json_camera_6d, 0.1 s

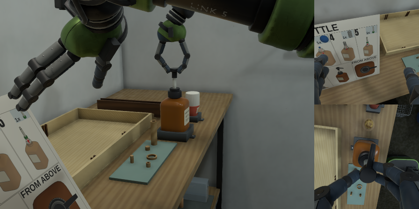R 54 -116 1109, 7 97 24, 99 -3 -14, 19, tips 0 -18 144, 12 17 146, -12 19 146. L -146 -26 540, -52 64 57, 60 -20 77, 126, tips 0 75 145, 12 -74 147, -12 -74 147. Base. Camera 1188, -3 -97 -26
{"right": {"position": [0.054, -0.116, 1.109], "rotation": [0.124, -0.250, 0.960, 0.990, -0.035, -0.137], "gripper": 0.019, "thumb": [0.000, -0.018, 0.144], "index": [0.012, 0.017, 0.146], "middle": [-0.012, 0.019, 0.146]}, "left": {"position": [-0.146, -0.026, 0.540], "rotation": [-0.603, -0.747, 0.280, 0.602, -0.196, 0.774], "gripper": 0.126, "thumb": [0.000, 0.075, 0.145], "index": [0.012, -0.074, 0.147], "middle": [-0.012, -0.074, 0.147]}, "base": [0.000, 0.000, 0.000]}

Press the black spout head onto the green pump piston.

{"right": {"position": [0.053, -0.116, 1.109], "rotation": [0.124, -0.251, 0.960, 0.990, -0.034, -0.136], "gripper": 0.007, "thumb": [0.000, -0.020, 0.144], "index": [0.012, 0.017, 0.147], "middle": [-0.012, 0.019, 0.146]}, "left": {"position": [-0.146, -0.026, 0.540], "rotation": [-0.604, -0.747, 0.279, 0.602, -0.197, 0.774], "gripper": 0.126, "thumb": [0.000, 0.075, 0.145], "index": [0.012, -0.074, 0.147], "middle": [-0.012, -0.074, 0.147]}, "base": [0.000, 0.000, 0.000]}
